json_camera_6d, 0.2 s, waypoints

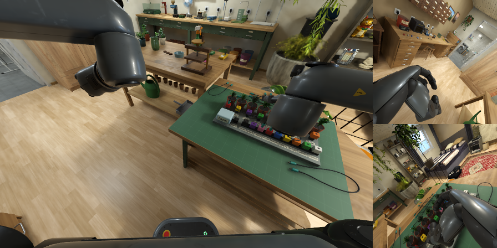R 308 -88 439, -6 -37 93, 98 15 13, 16, tips 17 24 108, 26 69 109, 6 44 75, -13 40 67. L -254 -150 385, -21 -39 90, 90 -43 3, 5, tips 17 -31 108, 25 -61 109, 6 -44 75, -13 -40 66. Base. Head -1 47. Camera 527, 0 -68 -73
{"right": {"position": [0.308, -0.088, 0.439], "rotation": [0.190, -0.914, -0.358, 0.980, 0.154, 0.127], "gripper": 0.016, "thumb": [0.017, 0.024, 0.108], "index": [0.026, 0.069, 0.109], "middle": [0.006, 0.044, 0.075], "ring": [-0.013, 0.040, 0.067]}, "left": {"position": [-0.254, -0.150, 0.385], "rotation": [-0.374, -0.815, -0.443, 0.903, -0.428, 0.026], "gripper": 0.005, "thumb": [0.017, -0.031, 0.108], "index": [0.025, -0.061, 0.109], "middle": [0.006, -0.044, 0.075], "ring": [-0.013, -0.040, 0.066]}, "base": [0.000, 0.000, 0.000], "head": [-0.026, 0.828]}

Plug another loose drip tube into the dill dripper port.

{"right": {"position": [0.309, -0.089, 0.443], "rotation": [0.192, -0.917, -0.349, 0.979, 0.156, 0.127], "gripper": 0.016, "thumb": [0.018, 0.023, 0.108], "index": [0.026, 0.069, 0.109], "middle": [0.006, 0.043, 0.075], "ring": [-0.013, 0.040, 0.067]}, "left": {"position": [-0.253, -0.152, 0.389], "rotation": [-0.373, -0.817, -0.440, 0.904, -0.428, 0.029], "gripper": 0.004, "thumb": [0.017, -0.032, 0.107], "index": [0.026, -0.061, 0.109], "middle": [0.006, -0.044, 0.075], "ring": [-0.013, -0.040, 0.066]}, "base": [0.038, -0.001, -0.043], "head": [-0.026, 0.828]}
